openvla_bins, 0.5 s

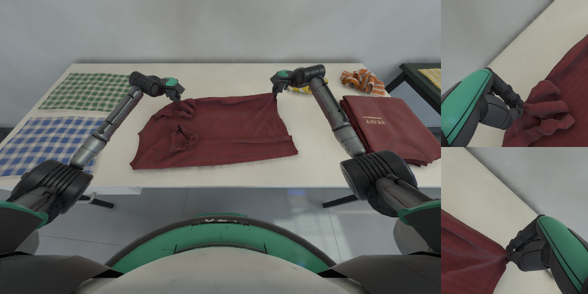R 257 -260 686, -1 34 94, -10 -94 34, 0, tips 14 41 124, 21 52 126, 3 51 125, -12 47 122, -27 49 109. L -195 -218 664, 3 35 94, -16 93 -34, 0, tips 15 -36 123, 22 -47 125, 5 -47 125, -12 -47 122, -28 -49 110. Base. Head 0 54. Camera 1323, 0 -51 -86

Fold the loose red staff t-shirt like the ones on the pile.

132 161 94 148 126 128 0 128 128 128 128 128 128 128 128 128 128 128 128 128 128 128 132 160 94 148 123 117 0 128 128 128 128 128 128 128 128 128 128 128 128 128 128 128 128 128 128 128 128
